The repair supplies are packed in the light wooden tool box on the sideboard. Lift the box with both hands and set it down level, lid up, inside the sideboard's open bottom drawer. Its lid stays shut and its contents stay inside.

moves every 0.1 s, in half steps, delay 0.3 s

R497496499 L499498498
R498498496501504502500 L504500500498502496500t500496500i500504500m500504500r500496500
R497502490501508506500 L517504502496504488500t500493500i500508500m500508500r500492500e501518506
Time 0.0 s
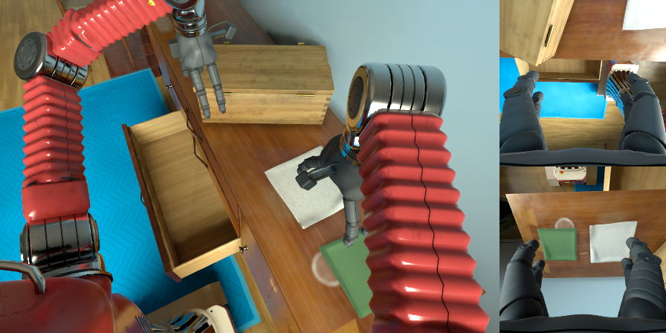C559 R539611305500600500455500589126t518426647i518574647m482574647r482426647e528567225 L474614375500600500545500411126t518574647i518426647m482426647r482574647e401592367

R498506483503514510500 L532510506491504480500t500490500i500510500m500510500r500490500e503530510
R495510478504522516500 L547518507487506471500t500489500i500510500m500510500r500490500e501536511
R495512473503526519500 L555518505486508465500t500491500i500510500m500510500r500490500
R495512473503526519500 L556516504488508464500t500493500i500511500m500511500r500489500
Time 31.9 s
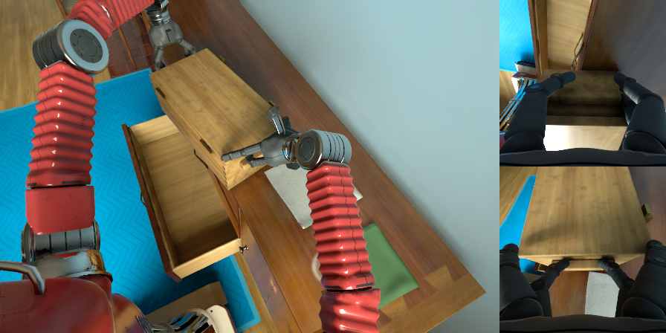C559 R507640356453568556578501563126t518403633i518596634m482532647r482469648e535616242 L440650437512598485578500563056t518554647i518482647m482434645r482567645e416584366

Rm500501500r500492498 Li500506500
Rm500502500r500494500 Li500506500
Rm500503501r500499501 Li500506500
Rm500504501r500502502 Lt500495500i500502499m500506502r500494502
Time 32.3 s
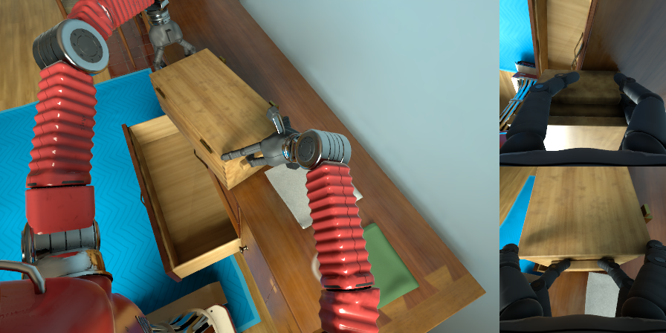C559 R507640356454568557578501562126t518403633i518596634m482532646r482470646e535616242 L440650437512598485578500563051t518554647i518488647m482434645r482567645e416584366

Rm500505501 Lt500487500i500511494m500518503r500482503
Rr500505502 Lt500477498i500522486m500534502r500466503
Rr500507502 Lt500470495i500531478m500550498r500450499
Rm500501500r500508501 Li500524483m500551498r500449499
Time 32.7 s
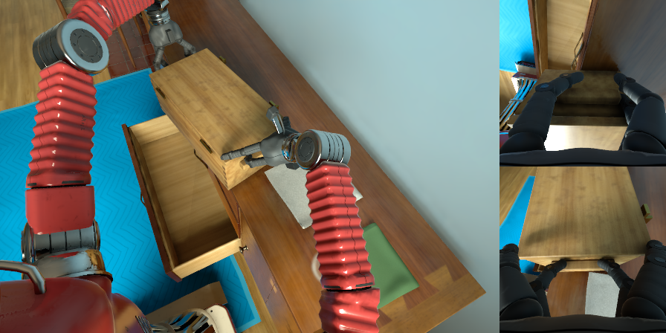C559 R507640356454568557578501562126t518403633i518596634m482532647r482465646e535616242 L440650437512598485578500563044t518554647i518494647m482434645r482567645e416584366

Rm500498500r500509500 Lt500488497i500511492r500449498
Rm500497500r500508498 Lt500496499i500502500m500547498r500453499
Rr500505498 Lt500503501i500495505m500535501r500464502
Rr500500498 Lt500511502i500487509m500523502r500477503
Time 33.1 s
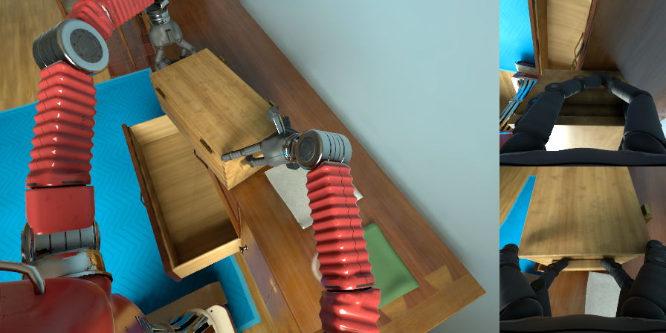C559 R507640356453568557578501563126t518403633i518596634m482536647r482467648e535616242 L440650437512598485578500563000t518527644i518518631m482436646r482566646e416584366

Rm500498499r500495498 Lt500518502i500480512m500510502r500489502
Rm500497499r500494500 Lt500508501i500491505m500522502r500477503
Rm500496499 Lt500490498i500510492m500540500r500459501
Rm500496499 Lt500477496i500523482m500551497r500449498
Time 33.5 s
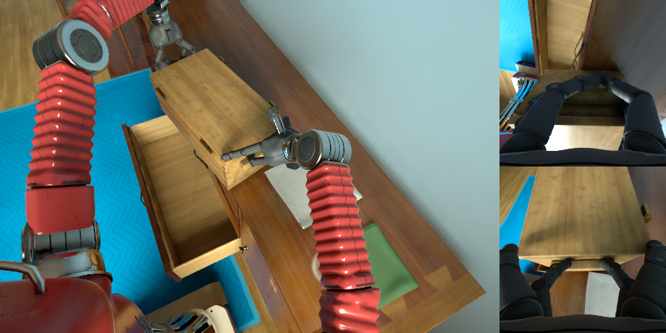C559 R507640356454568557578501562126t518403633i518596634m482534647r482473646e535616242 L440650437512598485578500563000t518530645i518514635m482436646r482566646e416584366

Rr500498502 Lt500482496i500520485
Rm500501500r500497502 Lt500491498i500509494
Rm500502501r500497502 Lt500501500i500498502m500540500r500460501
Rm500503501r500495502 Lt500508502i500491507m500528503r500472503
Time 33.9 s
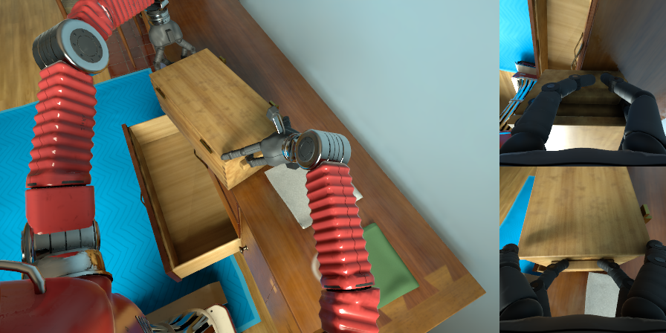C559 R507640356454568557578501562126t518403633i518596634m482531646r482469646e535616242 L440650437512598485578500563000t518529645i518514634m482436646r482565646e416584366

Rr500494502 Lt500516503i500483511m500515503r500484503
Rr500493501 Lt500514502i500485509r500484503
Rr500492501 Lt500497500i500503498m500533502r500467503
Rr500493500 Lt500480496i500521484m500550498r500450499
